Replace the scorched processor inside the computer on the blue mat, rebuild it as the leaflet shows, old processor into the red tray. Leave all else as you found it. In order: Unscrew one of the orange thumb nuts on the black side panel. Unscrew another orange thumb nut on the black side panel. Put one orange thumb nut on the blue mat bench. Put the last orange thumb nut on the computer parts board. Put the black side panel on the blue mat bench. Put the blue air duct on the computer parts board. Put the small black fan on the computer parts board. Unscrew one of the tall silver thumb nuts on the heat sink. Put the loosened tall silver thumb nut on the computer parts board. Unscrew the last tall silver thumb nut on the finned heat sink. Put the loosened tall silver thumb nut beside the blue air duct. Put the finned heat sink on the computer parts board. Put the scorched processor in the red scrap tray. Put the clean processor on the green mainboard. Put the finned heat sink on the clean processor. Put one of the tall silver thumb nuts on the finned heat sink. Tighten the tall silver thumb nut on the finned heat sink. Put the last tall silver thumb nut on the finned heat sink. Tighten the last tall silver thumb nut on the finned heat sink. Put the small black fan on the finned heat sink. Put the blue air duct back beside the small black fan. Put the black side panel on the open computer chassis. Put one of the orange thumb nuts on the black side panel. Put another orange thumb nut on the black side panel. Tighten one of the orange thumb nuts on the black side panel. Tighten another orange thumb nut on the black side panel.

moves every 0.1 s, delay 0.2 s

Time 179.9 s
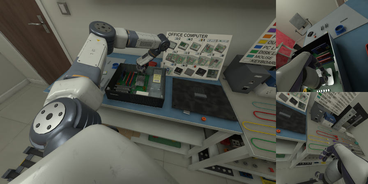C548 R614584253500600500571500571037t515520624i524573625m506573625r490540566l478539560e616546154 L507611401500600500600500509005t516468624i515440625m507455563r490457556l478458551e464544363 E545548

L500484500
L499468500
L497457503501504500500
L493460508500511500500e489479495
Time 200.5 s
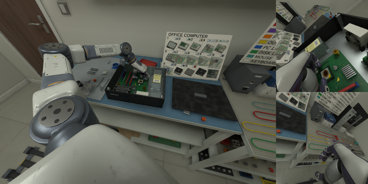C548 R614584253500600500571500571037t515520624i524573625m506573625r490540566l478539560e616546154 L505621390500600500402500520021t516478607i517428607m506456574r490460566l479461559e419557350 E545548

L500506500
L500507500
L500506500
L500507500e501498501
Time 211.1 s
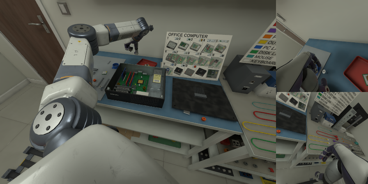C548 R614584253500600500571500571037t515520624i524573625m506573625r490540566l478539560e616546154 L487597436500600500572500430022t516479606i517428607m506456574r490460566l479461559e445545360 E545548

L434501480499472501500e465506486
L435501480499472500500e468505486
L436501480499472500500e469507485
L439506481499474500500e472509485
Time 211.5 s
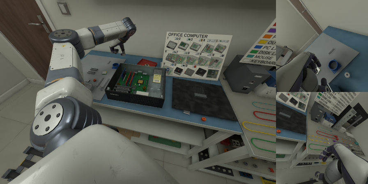C548 R614584253500600500571500571037t515520624i524573625m506573625r490540566l478539560e616546154 L462597428500600500592500462022t516479606i517428607m506456574r490460566l479461559e430548356 E545548

L444514483499477501500
L461524488499484501500
L480530494500491501500
L494535498
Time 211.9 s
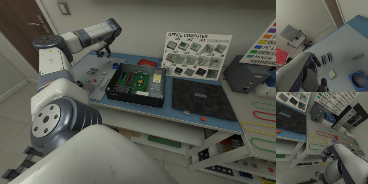C548 R614584253500600500571500571037t515520624i524573625m506573625r490540566l478539560e616546155 L438599421501600500600499496022t516479606i517428607m506456574r490460566l479461559e418551350 E545548

L499537500
L500537500
L500534500
L500522500
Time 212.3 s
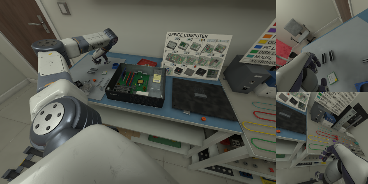C548 R614584253500600500571500571037t515520624i524573625m506573625r490540566l478539560e616546155 L432612419500600500600500504022t516479606i517428607m506456574r490460566l479461559e417554349 E545548

hold
hold
hold
hold
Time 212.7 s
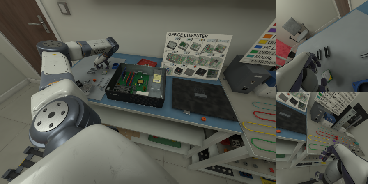C548 R614584253500600500571500571037t515520624i524573625m506573625r490540566l478539560e616546154 L432621419500600500600500504022t516479606i517428607m506456574r490460566l479461559e418555350 E545548

L500501500
L501503499
L501505499
L501505498
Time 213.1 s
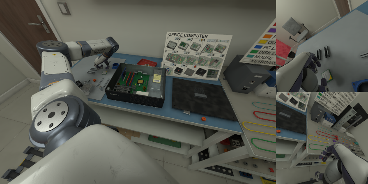C548 R614584253500600500571500571037t515520624i524573625m506573625r490540566l478539560e616546155 L432621419500600500600500504022t516479606i517428607m506456574r490460566l479461559e418555350 E545548

L501506499
L502506499
L502506499
L501506499
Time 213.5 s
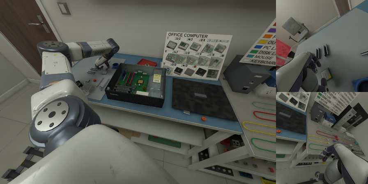C548 R614584253500600500571500571037t515520624i524573625m506573625r490540566l478539560e616546155 L433624419500600500600500504022t516479606i517428607m506456574r490460566l479461559e418555350 E545548

L500506500
L499506500
L500506500
L500507500
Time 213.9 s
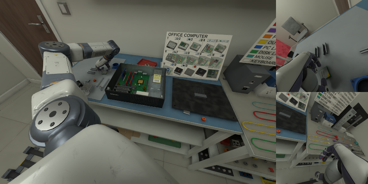C548 R614584253500600500571500571037t515520624i524573625m506573625r490540566l478539560e616546155 L433626418500600500600500504022t516479606i517428607m506456574r490460566l479461559e419556350 E545548

L500507500
L500506500
L500505500
L500504500
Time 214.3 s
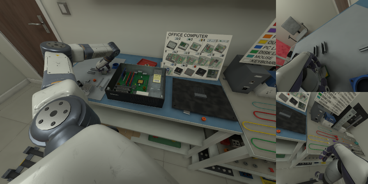C548 R614584253500600500571500571037t515520624i524573625m506573625r490540566l478539560e616546155 L433629418500600500600500504022t516479606i517428607m506456574r490460566l479461559e419556351 E545548

L500503500
L500503500
L500503500
L500500500i500500501
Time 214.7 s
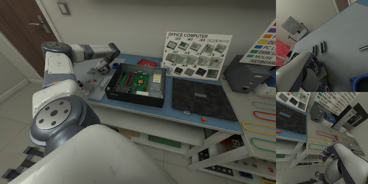C548 R614584253500600500571500571037t515520624i524573625m506573625r490540566l478539560e616546155 L433630418500600500600500504022t516479606i517428607m506456574r490460566l479461559e420557351 E545548

hold
R500500501
hold
hold
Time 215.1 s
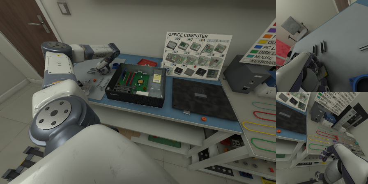C548 R614584253500600500571500571037t515520624i524573625m506573625r490540566l478539560e616546155 L433630418500600500600500504022t517479606i517428608m506456574r490460566l479461559e420557351 E545548

Li500499501
Lt501490500i501509500
Lt501488500i501512500
hold
Lt500499498i500503498r500500499
L500502500499500499500t500497497i501505496m500500497r500500497l500500498
Ll501500497
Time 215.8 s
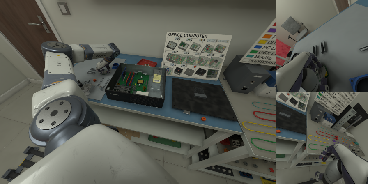C548 R614584253500600500571500571037t515520624i524573625m506573625r490540566l478539560e616546155 L433629419500600500600500504019t517477608i517430610m506456574r490460566l479461559e419557351 E545548

Lt500494498i501506498m500500497r500500497
Lm500500497r500500497l501499497
Lm500500497r500500497
hold
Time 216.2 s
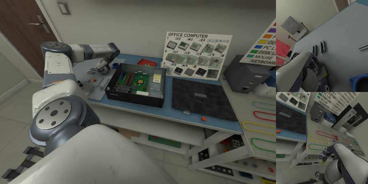C548 R614584253500600500571500571037t515520624i524573625m506573625r490540566l478539560e616546155 L433630418501600499600499504020t517477607i517430608m506456571r490460563l479461557e419557351 E545548

Lm500500497r500500497l500500498
hold
L500499500m500500497r500499497l500500498
L500497500
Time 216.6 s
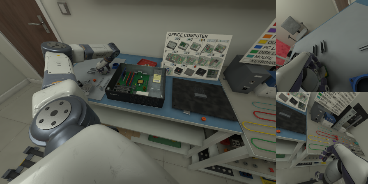C548 R614584253500600500571500571037t515520624i524573625m506573625r490540566l478539560e616546155 L433630418500600499600500504020t517477607i517430608m506456568r490460560l479460554e419557351 E545548

R500500501 L500494501m500500497l500499498
L500492500r499499499
L500488500
L500484500m500499499r500499499l500499499
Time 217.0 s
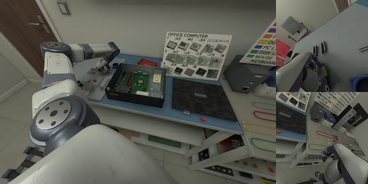C548 R614584253500600500571500571037t515520624i524573625m506573625r490540566l478539560e616545155 L433628418501600499600499504020t517477607i517430608m506456564r490459557l479459552e419556351 E545548

L500473500
L500463500
L500457499500501500500r499499499
L501455499500502500500
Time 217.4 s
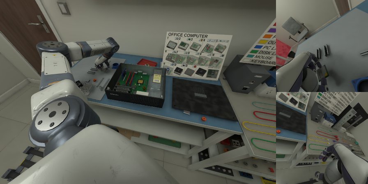C548 R614584253500600500571500571037t515520624i524573625m506573625r490540566l478539560e616545155 L433620418501600499600499504020t517477607i517430608m506455563r490458556l478458551e418556350 E545548

L509460496500513500500
L520465493500527500500
L531477488500542501500
L537489485500550500500
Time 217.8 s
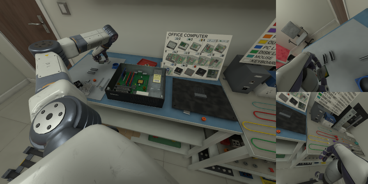C548 R614584253500600500571500571037t515520624i524573625m506573625r490540566l478539560e616545155 L435604417501600499600499493020t517477607i517430608m506455563r489457556l478458551e415554347 E545548

L541498483500555500500
L540500484500555499500
L541500484500556499500e480510479
L541500484500556499500e483512480
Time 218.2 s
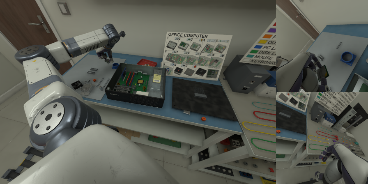C548 R614584253500600500571500571037t515520624i524573625m506573625r490540566l478539560e616545155 L450599412500600499573500432020t517477607i517430608m506455563r489457556l478458551e407556341 E545548

L542501484500556499500
L542501484500557499500
L541501484500556499500
L541500483500556498500
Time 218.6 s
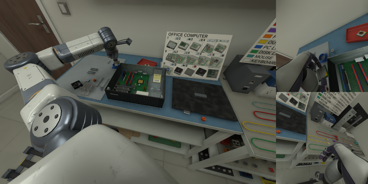C548 R614584253500600500571500571037t515520624i524573625m506573625r490540566l478539560e616545155 L466599406499600499506499400020t517477607i517430608m506455563r489457556l478458551e400560334 E545548

L541500484500556498500
L542501484500557499500
L541501485499556499500
L542501485499556499500
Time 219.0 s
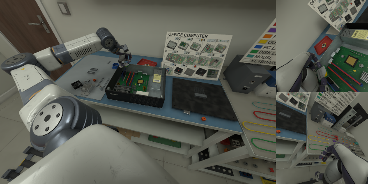C548 R614584253500600500571500571037t515520624i524573625m506573625r490540566l478539560e616545155 L482599399499600500435500424020t517477607i517430608m506455563r489457556l478458551e399560333 E545548

L541505486499555499500
L539511486499552499500e537486530
L529521489499540499500e532489524
L518529493499524499500e523493515
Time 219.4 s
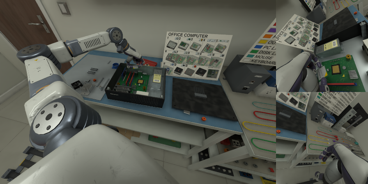C548 R614584253500600500571500571037t515520624i524573625m506573625r490540566l478539560e616545155 L498600393499600501401499489020t517477607i517430608m506455563r489457556l478458551e408556342 E545548

L507536497500510499500
L502536499
L500526500500501500500
L500512500
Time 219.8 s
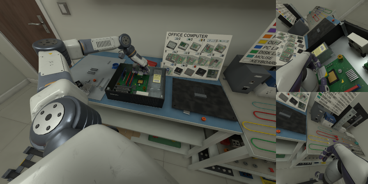C548 R614584253500600500571500571037t515520624i524573625m506573625r490540566l478539560e616545155 L505612390500600500402500520020t517477607i517430608m506455563r489457556l478458551e417553349 E545548

hold
hold
L499500500
L500502501
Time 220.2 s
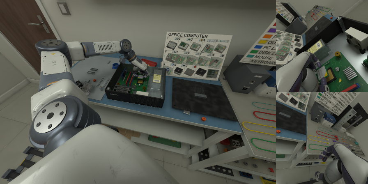C548 R614584253500600500571500571037t515520624i524573625m506573625r490540566l478539560e616545155 L505617390500600500402500520020t517477607i517430608m506455563r489457556l478458551e418554350 E545548

L500507501500499500500
L501512501
L500514501500499499500
L500514500
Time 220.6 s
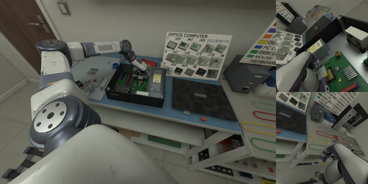C548 R614584253500600500571500571037t515520624i524573625m506573625r490540566l478539560e616545155 L505618391500600500402500519020t517477607i517430608m506455563r489457556l478458551e418554350 E545548

L500514500
L500512500
L500507500
hold
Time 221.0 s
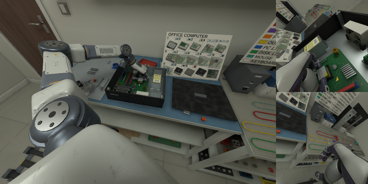C548 R614584253500600500571500571037t515520624i524573625m506573625r490540566l478539560e616545155 L505624391501600500402501519020t517477607i517430608m506455563r489457556l478458551e419555350 E545548

hold
hold
L500501500
L501502500500500501500
L501504500
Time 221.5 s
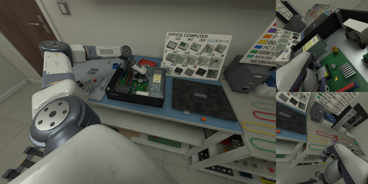C548 R614584253500600500571500571037t515520624i524573625m506573625r490540566l478539560e616545155 L505625391501600500402501519020t517477607i517430608m506455563r489457556l478458551e419556351 E545548

L501504500
L500504500
L500502500
L500502500
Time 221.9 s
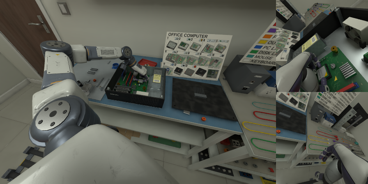C548 R614584253500600500571500571037t515520624i524573625m506573625r490540566l478539560e616545155 L505627391500600500402500519020t517477607i517430608m506455563r489457556l478458551e420556351 E545548

hold
hold
Lt501495499i501505498
Lt500498499i500502499
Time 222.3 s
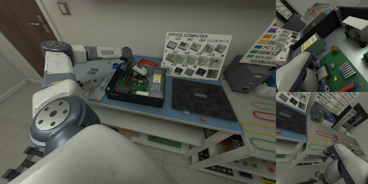C548 R614584253500600500571500571037t515520624i524573625m506573625r490540566l478539560e616545155 L505627391500600500402500519020t517478607i517430608m506455563r489457556l478458551e420556351 E545548

Lt500501500i500499500
Lt500502500
hold
Lt499500500i500499500
Lt500499500
Li500499500
hold
L500495500
L500489500
L500476500m500501503r500501502l500501502
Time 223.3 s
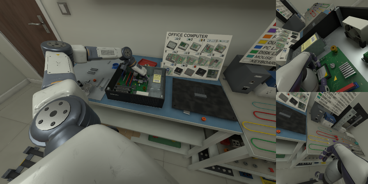C548 R614584253500600500571500571037t515520624i524573625m506573625r490540566l478539560e616545155 L505627391500600500402500519021t517478607i517429608m506455563r489457556l478458551e420556351 E545548

L500465500m500501507r500501504l500501503
L500457500m500502507r501503505l501502506
L500455500m500500506r500501506l500501504
L500456500m500500505
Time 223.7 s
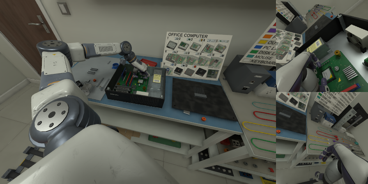C548 R614584253500600500571500571037t515520624i524573625m506573625r490540566l478539560e616545155 L505617391500600500402500519021t517478607i517428608m506456568r490459558l478459553e419555350 E545548

L499458500r500500504l500500502
L500471500e501493499
L500486500r500500502
Ll501500501
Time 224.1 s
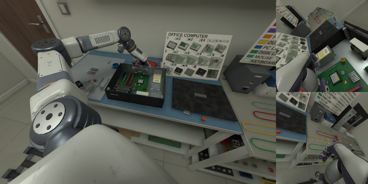C548 R614584253500600500571500571037t515520624i524573625m506573625r490540566l478539560e616545155 L505600391500600500402500519021t517478607i517428608m506457574r490460564l478460557e417553349 E545548

Lr500500501
Ll500500501
Li500499501m500500501
Lt501503506i500494508m500500508
Lt502514515i501482516m499493528
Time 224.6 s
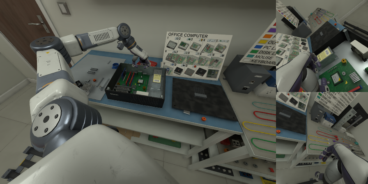C548 R614584253500600500571500571037t515520624i524573625m506573625r490540566l478539560e616545155 L505598391500600500402500519021t517478607i517428608m506457574r490460566l478460558e417552349 E545548

Lt502526517i502472515m499467546l501501501
Lt498529509i506474507m500442541
Lt497521502i503485500m501450523
Lt497510498i505495499m501466505
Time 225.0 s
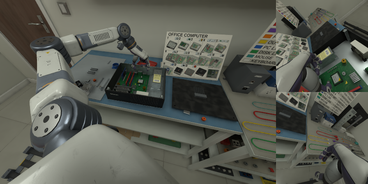C548 R614584253500600500571500571037t515520624i524573625m506573625r490540566l478539560e616545155 L505598391500600500402500519060t519497624i518403626m505441613r490460566l478461559e417552349 E545548

Lm501486500
Li502500500
hold
L491499498t500488501i500509501m500510500
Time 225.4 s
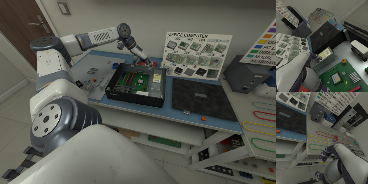C548 R614584253500600500571500571037t515520624i524573625m506573625r490540566l478539560e616545155 L505598391500600500402500519096t515512623i524394624m506395626r490460566l479461560e417552349 E545548

L469499494t500484502i500512501m500512500
L448499490t500491501i500512500m500511500
L437499488t500494500i500504500
L436499488t500497500i500504500m500505500
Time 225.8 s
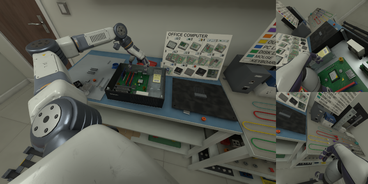C548 R614584253500600500571500571037t515520624i524573625m506573625r490540566l478539560e616545155 L497598389500600500402500519080t515500624i524405626m507404625r490460566l479461560e414553347 E545548

L438499488t500498500i500501500m500501500
L439499488t500494501i500504500m500503500r500500499l500500499e472521464
L438499488t500499500i500499500m500501500r500499500l501500500e476521465
L437500488t500495500i500501500m500503500r500500499l500500499e480519467
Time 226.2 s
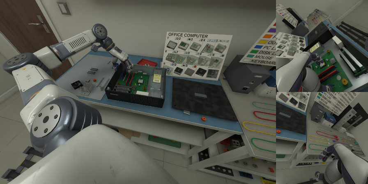C548 R614584253500600500571500571037t515520624i524573625m506573625r490540566l478539560e616545155 L473598384500600500402500519072t515496624i523410626m506408626r490460566l479461560e399560333 E545548

L437499488t500502500m500501500r500500501l500500501e483516468
L437499488t500502500m500501500
L438499488
L437500488
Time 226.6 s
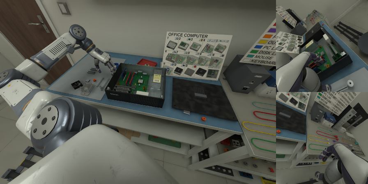C548 R614584253500600500571500571037t515520624i524573625m506573625r490540566l478539560e616546155 L449597379501600500402500519068t515494625i523411626m506410626r490460566l479461559e391568319 E545548

L437503488
L445508490e491497478
L461519493e493495483
L477528496e496499489
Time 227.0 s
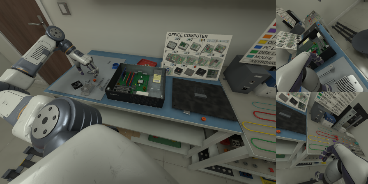C548 R614584253500600500571500571037t515520624i524573625m506573625r490540566l478539560e616545155 L424598375501600500402501519070t515495625i523411626m506410626r490460567l479461560e386572308 E545548

L491533499e499505494
L497530500
L500517500
hold
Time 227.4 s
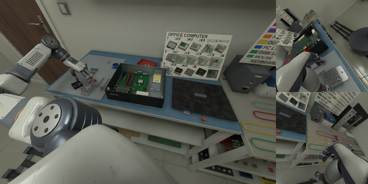C548 R614584253500600500571500571037t515520624i524573625m506573625r490540566l478539560e616545155 L416609373500600500402500519070t515495625i523411626m506411626r490460567l479461560e384572303 E545548

hold
hold
hold
L500511501500501499500
L500522500
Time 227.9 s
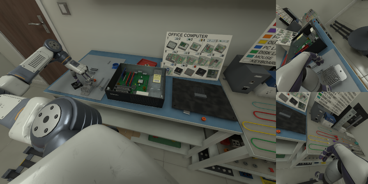C548 R614584253500600500571500571037t515520624i524573625m506573625r490540566l478539560e616545155 L416611373500600500402500519070t515495625i523411626m506411626r490460567l479461560e384572302 E545548

L500527500
L500524500
L500518500
L500511500t500496500i500505500m500506500
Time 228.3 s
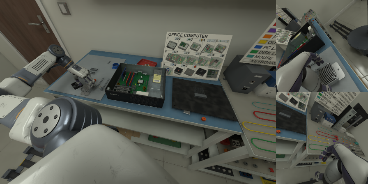C548 R614584253500600500571500571037t515520624i524573625m506573625r490540566l478539560e616545155 L416619373501600500402501520070t515495625i523411626m506411626r490460567l479461560e384573302 E545548

L500505500t500490500i500511500m500512500
Li500511500m500512500
Lt500490500i500511500m500512500
Lt500499500i500501500m500501500r500500499
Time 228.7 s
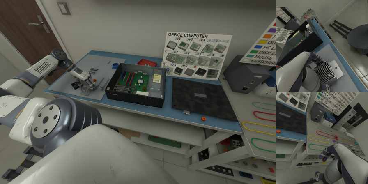C548 R614584253500600500571500571037t515520624i524573625m506573625r490540566l478539560e616545155 L416623373501600500402501520057t515490625i523418626m506418626r490460567l479461560e385574302 E545548

Lt500492499i500502499m500503498r500500498l500500498
Lt501484498i499505499m500505498r500500497l501500497
Lt501482498i499507499m499508498r500500497
Lt501482498i499510499m499510498r500500497l501499497
Lt501482498m500511498r500500497
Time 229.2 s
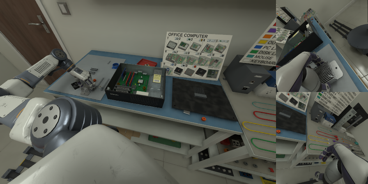C548 R614584253500600500571500571037t515520624i524573625m506573625r490540566l478539560e616545155 L416623373501600500402501520054t515489625i524420625m507420625r490460565l479461558e385574302 E545548

Lr500500497l500500498
Lm500510498r500500497l500500498
hold
Lr500499497l500499498
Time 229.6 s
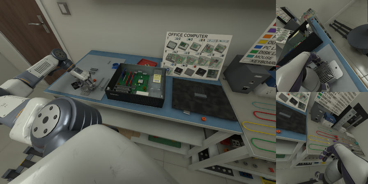C548 R614584253500600500571500571037t515520624i524573625m506573625r490540566l478539560e616545155 L416623373501600500402501520053t515488625i523421625m507421625r490460561l479460555e385574302 E545548

hold
hold
Lr499499498l500499498
hold
hold
L501499500t500481497r500498499
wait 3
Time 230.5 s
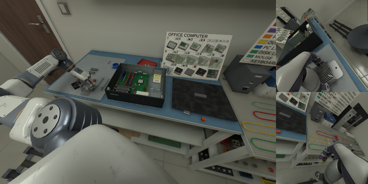C548 R614584253500600500571500571037t515520624i524573625m506573625r490540566l478539560e616545155 L416623373501600500402501520053t515488625i523421625m506421625r490458556l478458551e385574302 E545548

L500490500
L500480500
L500467500e500497503
L500460500
L501455500
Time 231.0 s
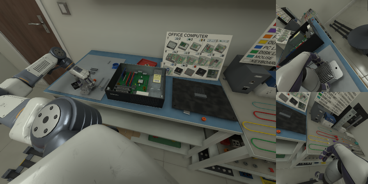C548 R614584253500600500571500571037t515520624i524573625m506573625r490540566l478539560e616545155 L416620373501600500402501520053t515488624i523421625m506421625r490457556l478458551e385573302 E545548

L505456501e499483507
L520462504e500480510
L538471507
L555485510
